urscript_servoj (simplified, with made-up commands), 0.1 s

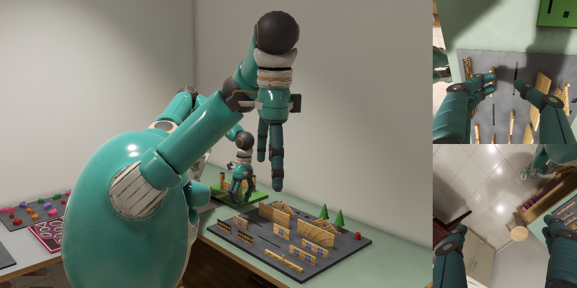R joints 143 16 84 86 49 115 3, 307 -436 525, 0 0 -100, 0 100 0, 126, tips 0 -75 146, 12 74 147, -12 74 147. L joints 96 104 -105 128 -87 64 80, 312 382 104, -3 -2 -100, 77 63 -4, 30, tips 0 24 146, 12 -23 146, -12 -23 146. Torso joints 474. Base. Camera 200 -1184 789, 1 96 -28, 100 -1 0
right: servoj([2.4872, 0.2769, 1.4662, 1.4992, 0.8521, 2.0066, 0.0600])
right: rq_move(0)
right: set_thumb([0.000, -0.075, 0.146])
right: set_index([0.012, 0.074, 0.147])
right: set_middle([-0.012, 0.074, 0.147])
left: servoj([1.6834, 1.8108, -1.8382, 2.2397, -1.5161, 1.1228, 1.3970])
left: rq_move(195)
left: set_thumb([0.000, 0.024, 0.146])
left: set_index([0.012, -0.023, 0.146])
left: set_middle([-0.012, -0.023, 0.146])
set_torso([0.474])
set_base([0.000, 0.000, 0.0000])

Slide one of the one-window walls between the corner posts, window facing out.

right: servoj([2.4951, 0.2786, 1.4626, 1.4984, 0.8488, 2.0088, 0.0580])
left: servoj([1.7455, 1.7173, -1.9249, 2.2987, -1.5740, 1.0731, 1.5569])
left: set_index([0.012, -0.023, 0.147])
left: set_middle([-0.012, -0.022, 0.146])
set_torso([0.473])
set_base([0.000, 0.000, -0.0002])
